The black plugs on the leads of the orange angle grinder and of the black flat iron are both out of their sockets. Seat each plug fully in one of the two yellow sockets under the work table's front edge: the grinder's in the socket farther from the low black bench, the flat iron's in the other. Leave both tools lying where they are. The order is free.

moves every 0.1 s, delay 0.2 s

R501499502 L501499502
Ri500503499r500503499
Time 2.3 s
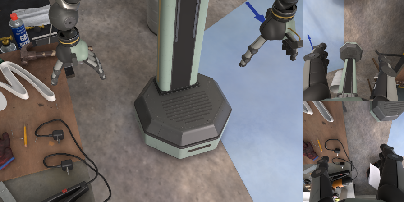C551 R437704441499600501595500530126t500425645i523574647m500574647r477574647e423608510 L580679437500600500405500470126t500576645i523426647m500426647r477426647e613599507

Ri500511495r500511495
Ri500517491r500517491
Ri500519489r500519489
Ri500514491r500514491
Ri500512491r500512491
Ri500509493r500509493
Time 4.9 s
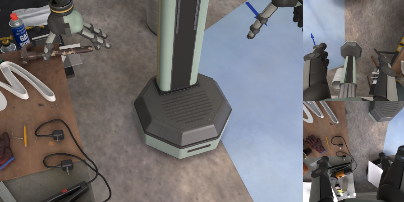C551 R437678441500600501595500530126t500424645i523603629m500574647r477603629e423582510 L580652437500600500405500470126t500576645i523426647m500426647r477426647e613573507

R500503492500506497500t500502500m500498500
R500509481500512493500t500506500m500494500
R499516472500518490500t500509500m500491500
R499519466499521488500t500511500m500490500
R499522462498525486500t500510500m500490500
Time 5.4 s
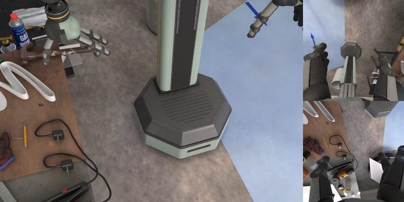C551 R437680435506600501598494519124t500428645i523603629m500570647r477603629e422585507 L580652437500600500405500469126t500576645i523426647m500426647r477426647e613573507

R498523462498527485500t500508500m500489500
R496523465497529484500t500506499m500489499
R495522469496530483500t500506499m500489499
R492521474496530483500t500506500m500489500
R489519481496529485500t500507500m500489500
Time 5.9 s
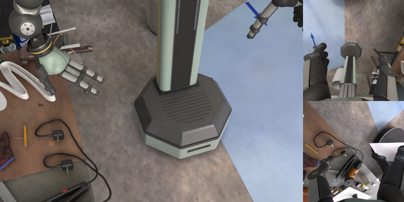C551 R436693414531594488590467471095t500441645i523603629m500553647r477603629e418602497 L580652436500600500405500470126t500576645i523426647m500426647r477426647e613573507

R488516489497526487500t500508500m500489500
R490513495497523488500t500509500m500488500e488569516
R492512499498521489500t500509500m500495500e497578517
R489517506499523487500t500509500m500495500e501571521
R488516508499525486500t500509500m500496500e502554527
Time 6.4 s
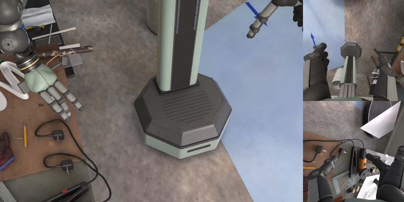C551 R430703405543583464554445437070t500450645i523603629m500537646r477603629e411630504 L580652437500600500405500470126t500576645i523426647m500426647r477426647e613572507

R485517513499526484500t500509500e503547533
R485516515499527483500t500509499m500498500
R485518518500528482500t500504499m500492499
R486518519500527481500t500518496i500496503m500471491r500496503
R487520521501527480500t500502500i500500499m500501500r500500499
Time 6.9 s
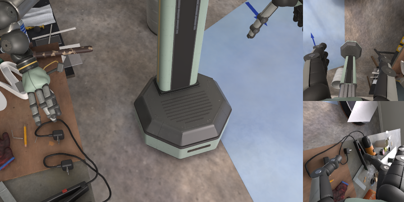C551 R422713410543570443502436423054t500462645i523603629m500533647r477603629e413663520 L580652437500600500405500470126t500576645i523426647m500426647r477426647e613573507

R488520522502526480500t500501501i500501499r500501499
R490521522502526480500m500516504
R491522521503526480500
R492523520504526480500t500499500
R494522517505524480500
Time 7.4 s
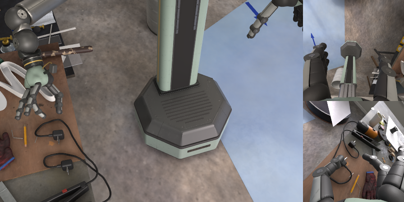C551 R415725421532558425442450436048t500466645i523603629m500531646r477603629e425685539 L580652437500600500405500469126t500576645i523426647m500426647r477426647e613573507

R496521515506522481500
R498519511506520484500
R499516508505517487500
R500514506504513489500
R500507503503507494500
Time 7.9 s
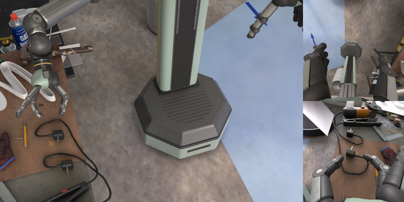C551 R413737429518557420408481466050t500465645i523603629m500532647r477603629e439698548 L580652437500600500405500469126t500576645i523426647m500426647r477426647e612573507

hold
hold
hold
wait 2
R501497502
hold
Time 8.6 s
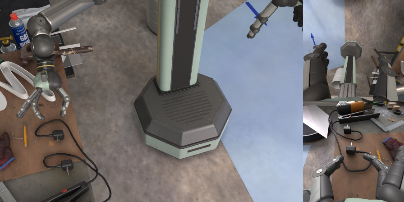C551 R412740429516558420404490474050t500465645i523603629m500533647r477603629e443700548 L580652437500600500405500470126t500576645i523426647m500426647r477426647e612573507

R501498502
hold
hold
R503504496499501500500
R506509491
R508512489
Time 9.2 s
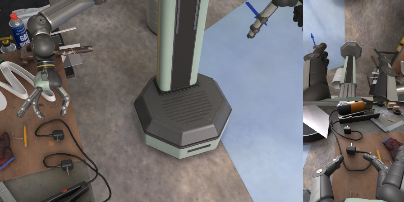C551 R412740429515558420404490474050t500465645i523603629m500533647r477603629e443700548 L580652437500600500405500470126t500576645i523426647m500426647r477426647e612573507

R507512488
R507512488500501500500
R505510490
R504507492
R502505495
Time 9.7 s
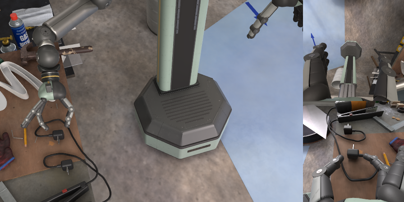C551 R416747423515558420404490475050t500465645i523603629m500533647r477603629e446703544 L580652437500600500405500470126t500576645i523426647m500426647r477426647e612573507

R502502498
R501500500
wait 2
R500499500t500503500m500496500
R500500499t500507500m500493500
R500499499500499499500t500510500m500490500
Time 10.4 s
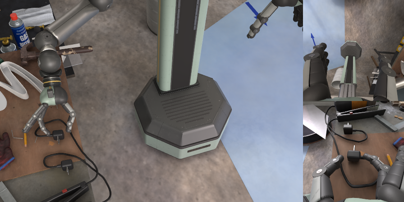C551 R417749420514558420404490475050t500465645i523603629m500533647r477603629e447703541 L580652437500600500405500470126t500576645i523426647m500426647r477426647e612573507

Rt500506500m500496500
R501499501500500500500t500512497i500497503m500481495r500497503
Rt500524490i500494505m500464482r500494505
Ri500494505m500465483r500494505
Rt500523491i500494505m500468485r500494505
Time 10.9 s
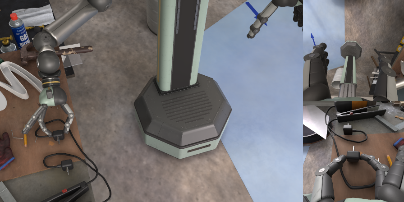C551 R416749420515558420404490475034t500473645i523603629m500524646r477603629e446703540 L580652437500600500405500469126t500576645i523426647m500426647r477426647e612573507

Rt500522492i500494505m500468486r500494505
Ri500494505r500494505
R501496501i500493505r500493505
R501493501
R502486502
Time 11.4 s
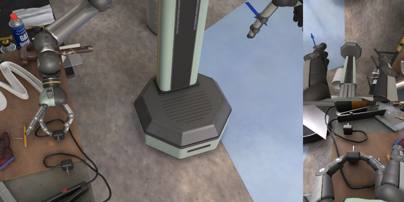C551 R417749420515558420404490475030t500475644i523594636m500523646r477594636e446703540 L580652437500600500405500470126t500576645i523426647m500426647r477426647e612573507

R503481502i500497502r500497502
R507479503i500496502m500467485r500496502
R509479504t500526489i500497502m500461480
R506487503t500530486i500498501m500456474
Rt500534483i500497501m500451468r500497502
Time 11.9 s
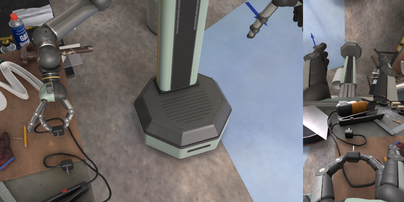C551 R418742420515558420404490475030t500475644i523588641m500523646r477588641e446703542 L579652437500600500405500470126t500576645i523426647m500426647r477426647e612573507

Rt500538479i500498501m500447462r500496502
Rt500541476i500498501m500444455
R503498502t500542474i500497502m500442452r500499500
R511495502497499496500t500542474i500497501r500498501
R521494502494498492500r500497501
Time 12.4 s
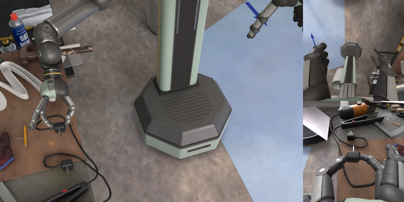C551 R419740420515558420404490475029t500476643i523584643m500523645r477582643e446703543 L579652437500600500405500469126t500576645i523426647m500426647r477426647e612573507

R532493503492497490500
R540493503491497488500i500497501
R546494503488497485500r500495502
R551497504486498483500
R550503505485499481500
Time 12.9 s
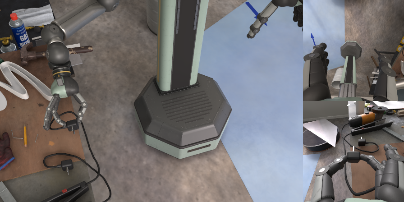C551 R432737421526546415404501472029t500477643i523580644m500523645r477583643e454707545 L580652437500600500405500470126t500576645i523426647m500426647r477426647e612573507

R546507506485500479500
R537513507485501477500
R528519508486502476500
R519524509487504476500
R513526510488505476500t500538479i500498501m500445460r500494503
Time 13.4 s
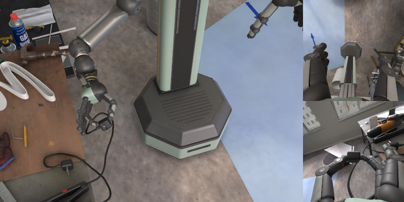C551 R458739423536509407410528467029t500477643i523578645m500523645r477582643e475713547 L580652437500600500405500470126t500576645i523426647m500426647r477426647e612573507

R507527510489507476500t500533484i500493503m500450468r500493503
R502528509490509476500t500528488i500493503m500456476
R496529508493511476500t500523491m500463482r500493503
R491530508496513476500t500523492i500499500m500464483
R486529508499515477500t500527488i500503499m500458477r500494503
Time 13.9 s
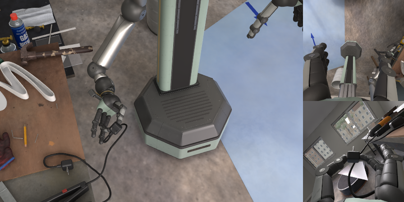C551 R463753427521474406426558467029t500476643i523573647m500523646r477581643e478715538 L580652437500600500405500470126t500576645i523426647m500426647r477426647e612573507

R482527507501516479500t500532485i500505498m500453471r500495502
R479525507504517479500t500536481m500449465r500496502
R477522506506518480500t500540478i500503498m500445459
R477519506506518481500t500543474i500502499m500442452
R477515507506518482500r500496502e544502496
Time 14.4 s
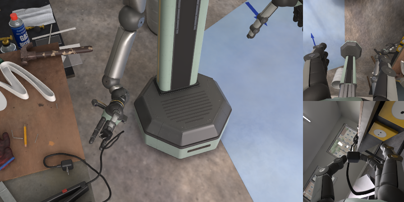C551 R454768430482472406449585484029t500476644i523575646m500522646r477581643e478714526 L579652437500600500405500470126t500576645i523426647m500426647r477426647e612573507

R477511509505516484500e552499496
R480507512504515486500e548496490
R483502511502513488500
R488500510501510490500
R492498507500506494500
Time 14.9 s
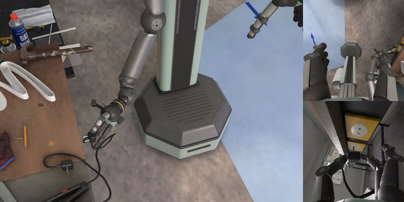C551 R441776434448491415476597504029t500476643i523577645m500523646r477582643e500714522 L580652437500600500405500469126t500576645i523426647m500426647r477426647e612573507

hold
hold
hold
R501499501
hold
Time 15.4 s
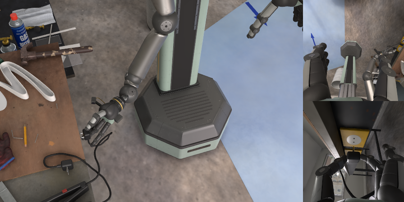C551 R437776437439497420487599507029t500476643i523577645m500523646r477582643e508712519 L579652437500600500405500470126t500576645i523426647m500426647r477426647e612573507

hold
Re497500495
hold
R500498499e498498491
R500497497501501498500e507495488
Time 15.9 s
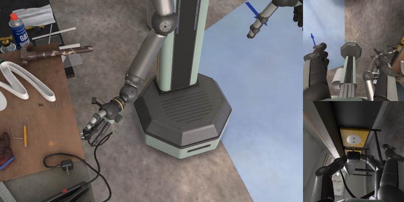C551 R437776437439497420486599506029t500476643i523577645m500523646r477582643e508712518 L580652437500600500405500469126t500576645i523426647m500426647r477426647e612573507

R497496496502501497500
R493497497502501498500
R488498497500501499500
R485499496
R486499497
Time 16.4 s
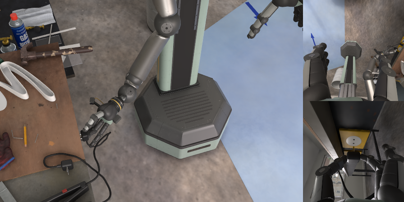C551 R435776435438501421489599509029t500476643i523577645m500523646r477582643e510710514 L580652437500600500405500469126t500576645i523426647m500426647r477426647e612573507

R490498498
R494498498
R495498499
R494498499
R493499498
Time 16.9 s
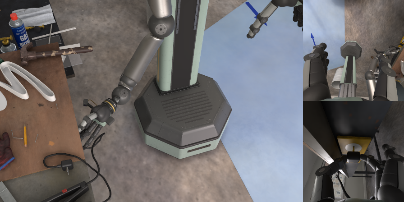C551 R428776433438500421490599509029t500477643i523577645m500523646r477582643e505711513 L580652437500600500405500470126t500576645i523426647m500426647r477426647e612573507

R493498497
R493498497
hold
R495498498
hold
R494498498
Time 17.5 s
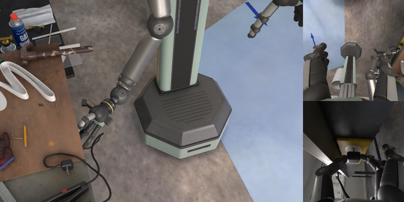C551 R428776433438501421490599509029t500477643i523577645m500523645r477582643e503711512 L580652437500600500405500469126t500576645i523426647m500426647r477426647e612573507

R491498497
R487498495
R488499496
R486498495
R483498494
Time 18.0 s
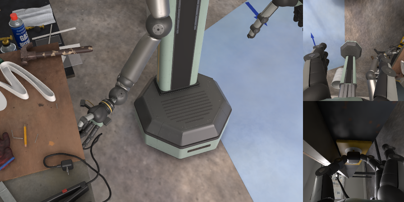C551 R426776433438501421490599509029t500477643i523577645m500523645r477582643e502711512 L580652437500600500405500470126t500576645i523426647m500426647r477426647e612573507

R481498493
R480498493
R479498492
Rm500443454 L497500500
hold
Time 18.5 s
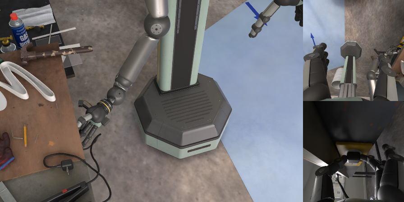C551 R424776432439501421490599509029t500476643i523577645m500522644r477582643e500711512 L581652437500600500405499469126t500576645i523426647m500426647r477426647e612573507

R482498494
hold
R484498495
R488498496
R493498498
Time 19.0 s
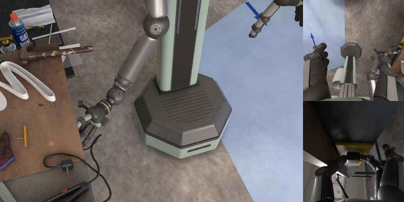C551 R424776432439501421490599508029t500476643i523577645m500522644r477582643e499712512 L581652437500600500405499470126t500576645i523426647m500426647r477426647e612573507

R498498500 L497499500
R502498501t500541476i500501499m500444457r500496502
Rt500529487i500509496m500457476r500504498
R500499501t500507499i500517491m500487497r500513492 L500499502
R500499501t500493502i500518489m500507502r500520487 L502499503
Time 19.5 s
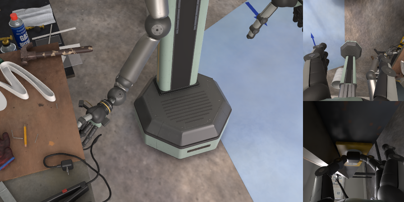C551 R425776432438501421490599509029t500476643i523578645m500522645r477582643e501711512 L579652436500600500405500470126t500576645i523426647m500426647r477426647e612573506

R501499500t500492502i500515490m500509502r500518488
R500499500t500492501i500511491m500510501
Rm500509501
R501500502i500503497m500508500
R504499505m500505500
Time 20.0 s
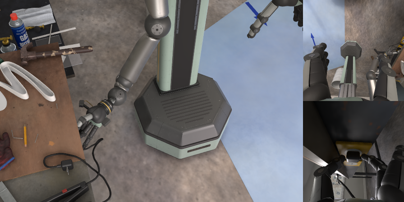C551 R425776432438501421490599509042t500469645i523600631m500529646r477602630e501711512 L580652437500600500405500469126t500576645i523426647m500426647r477426647e612573507

R508499509t500499500i500502498m500501500
R510500510t500501500m500497500
R506500507m500496500e502498496
Re496498490
R500498500500500500500i500503498e494497490
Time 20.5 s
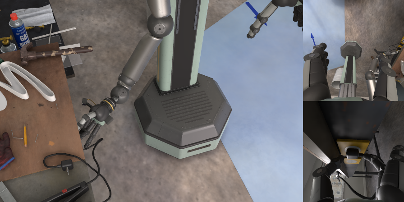C551 R428777435438501421490599509049t500467645i523597634m500533647r477602630e504711514 L580652437500600500405500470126t500576645i523426647m500426647r477426647e612573507

Rt500499500m500501500e494497492 L501499501
R506499507t500498500i500504497m500502500
R515500516i500504496
R521499521
R521498522i500503497
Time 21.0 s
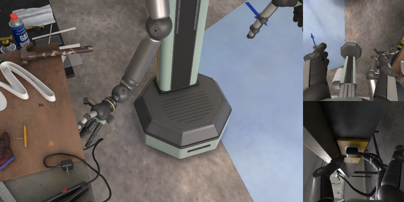C551 R430777437438501421490599509048t500467645i523600631m500532647r477602630e503710510 L579652436500600500405500470126t500576645i523426647m500426647r477426647e612573507

R515498516
R506499508
R501499502
Ri500504496
hold
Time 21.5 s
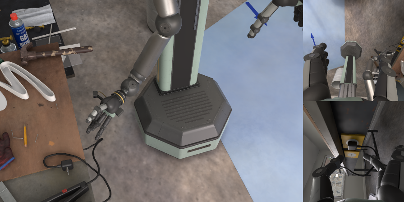C551 R437777445438501421490599509050t500466645i523600631m500533647r477602630e511710513 L580652437500600500405500469126t500576645i523426647m500426647r477426647e612573507

hold
R497498502499498508500e480509517
R496498504498497515500
R499498507498497516500e445513530
R503495506498497515500e447507522 L499499502
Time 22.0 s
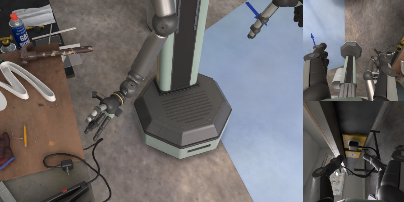C551 R436776445440495420482598508050t500466645i523600631m500533647r477602630e508711516 L580652436500600500405500469126t500576645i523426647m500426647r477426647e612573507

R505495506499497515500e456503516
R509491506500497518500e474501513
R518483505500497524500
R525476503500497527500
R527473501499497528500
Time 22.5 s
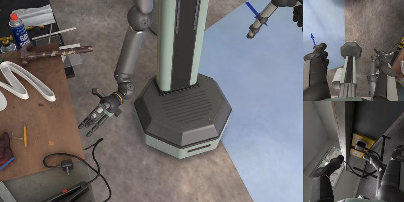C551 R439773448448477418452588505050t500466645i523600631m500533647r477602630e485715528 L579652437500600500405500470126t500576645i523426647m500426647r477426647e612573507

R527473500500497528500
R526475499500497527500
R523477497500496527500
R520478494501496527500
R517478491503495527500
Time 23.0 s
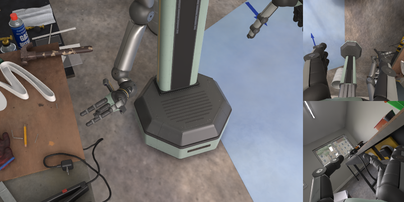C551 R454760447471456415415552502050t500466645i523600631m500533647r477602630e486715537 L580652437500600500405500470126t500576645i523426647m500426647r477426647e612573507

R515479488504495527500
R510479482507494526500
R505479474510492523500
R498479467515491520500
R490481459519491517500
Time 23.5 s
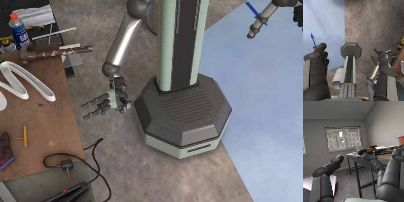C551 R462749439502458409400505495050t500466645i523600631m500533647r477602630e483715546 L580652437500600500405500469126t500576645i523426647m500426647r477426647e612573507

R481485457522492512500
R472486457525493509500
R466491463527495507500
R461494468527497506500
R460496475525498506500
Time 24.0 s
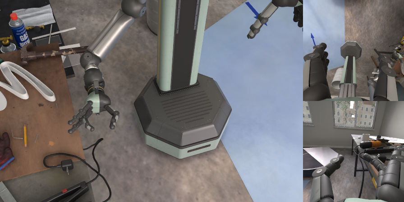C551 R453742417524499403404486476050t500466645i523600631m500533647r477602630e478714545 L580652436500600500405500470126t500576645i523426647m500426647r477426647e612573507

R461496480524499506500
R464496484522500506500
R470496487519500505500
R476495489516500505500
R482495492513500504500
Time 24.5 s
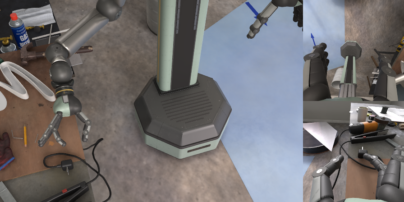C551 R432741405525542413406489468050t500466645i523600631m500533647r477602630e456708532 L579652437500600500405500470126t500576645i523426647m500426647r477426647e612573507

R488496495509500503500
R495497498
hold
hold
R503504497500500500500
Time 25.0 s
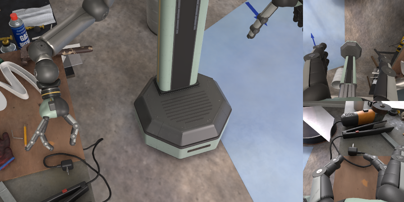C551 R424741401522558421406490466050t500466645i523600631m500533647r477602630e444701523 L580652436500600500405500470126t500576645i523426647m500426647r477426647e612573507

R505510492
R505513489
R506513488
R505512489
R505510491
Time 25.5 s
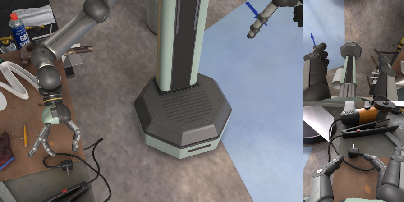C551 R426745397522558422407490466050t500466645i523600631m500533647r477602630e445701520 L580652436500600500405500469126t500576645i523426647m500426647r477426647e612573507

R504507493
R503506495
R501503498
hold
hold
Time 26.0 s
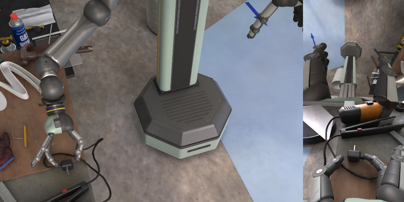C551 R428751393522558421407490466050t500466645i523600631m500533647r477602630e447700515 L580652437500600500405500470126t500576645i523426647m500426647r477426647e612573507

R502499500501501500500t500502500i500502498m500498500
R502499499501502500500t500505500m500495500
Rt500508500m500491500
Rt500511500m500489500
Rt500505499m500492498r500500499
Rt500520493i500501499m500469487r500498502
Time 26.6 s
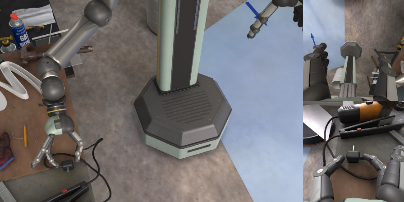C551 R428751392521558422406490468043t500469645i523599632m500530647r477602630e447700515 L580652437500600500405500470126t500576645i523426647m500426647r477426647e612573507

Rt500534483i500498502m500452469r500496504
Ri500494504m500453471r500494505
Rt500531486i500493505m500457476r500492506
Rt500525490i500493505m500464483
R501496501t500521493i500493504m500469487r500493505
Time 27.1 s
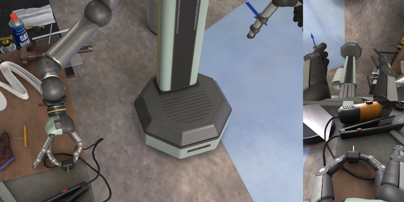C551 R428751392521558422406490468030t500475644i523597634m500523645r477597634e447700515 L580652437500600500405500469126t500576645i523426647m500426647r477426647e612573507

R501493501i500493504r500494504
R502487501i500493504m500468486
R503481502i500493504r500498501
R507478504
R509479504t500526489i500495502m500462481r500499501
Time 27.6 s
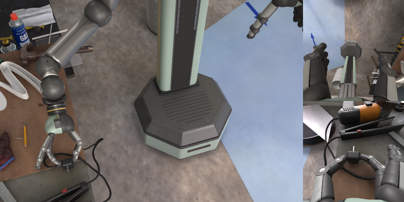C551 R428748392521559422406490468030t500475644i523585642m500523645r477587641e447701516 L579652436500600500405500470126t500576645i523426647m500426647r477426647e612573507

R506486503t500530486m500456475r500497501
R502494502t500534482i500498501m500451469r500498501
Rt500538479i500498501m500447463r500500499
Rt500541476m500444457r500498501
R502498501499500499500t500542474m500442453r500496502
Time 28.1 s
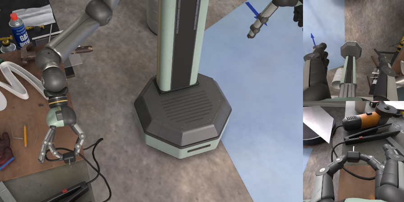C551 R431741393521559422406490468030t500476644i523579644m500523645r477584642e448701517 L580652437500600500405500469126t500576645i523426647m500426647r477426647e612573507

R511496504496501496500r500495503
R521494508493502493500
R531493511491502490500
R539491513489503487500
R544492516486503484500
